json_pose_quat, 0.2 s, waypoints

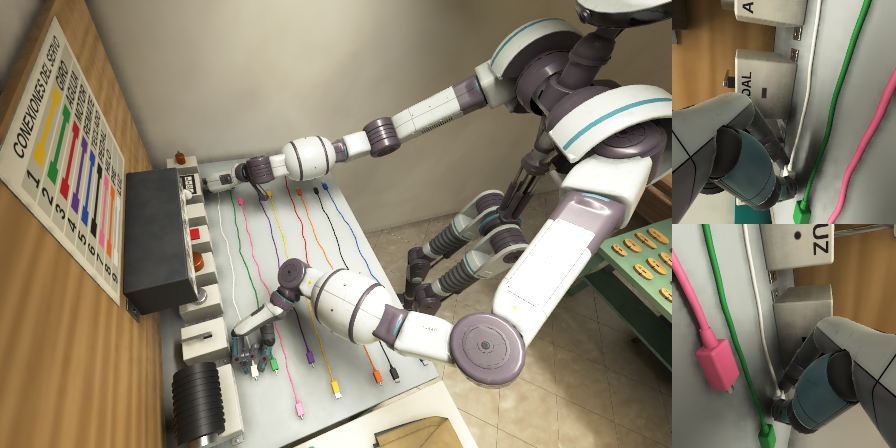R 968 -165 18, 41 -65 -65, 87 49 5, 1, tips 21 42 153, 24 73 156, 9 54 89. L 730 478 18, -10 75 -65, -98 -17 -5, 3, tips 21 -41 154, 24 -74 156, 9 -54 93. Base. Camera 647 699 869, -12 -64 -76, -99 2 14
{"right": {"position": [0.968, -0.165, 0.018], "rotation": [0.375, 0.467, 0.778, -0.190], "gripper": 0.001, "thumb": [0.021, 0.042, 0.153], "index": [0.024, 0.073, 0.156], "middle": [0.009, 0.054, 0.089]}, "left": {"position": [0.730, 0.478, 0.018], "rotation": [0.285, -0.701, 0.578, 0.304], "gripper": 0.003, "thumb": [0.021, -0.041, 0.154], "index": [0.024, -0.074, 0.156], "middle": [0.009, -0.054, 0.093]}, "base": [0.000, 0.000, 0.000]}

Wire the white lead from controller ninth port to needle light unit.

{"right": {"position": [0.968, -0.166, 0.017], "rotation": [0.373, 0.467, 0.778, -0.191], "gripper": 0.000, "thumb": [0.023, 0.054, 0.150], "index": [0.027, 0.059, 0.151], "middle": [0.009, 0.054, 0.085]}, "left": {"position": [0.730, 0.478, 0.017], "rotation": [0.283, -0.701, 0.579, 0.305], "gripper": 0.000, "thumb": [0.022, -0.053, 0.150], "index": [0.026, -0.061, 0.151], "middle": [0.009, -0.053, 0.089]}}
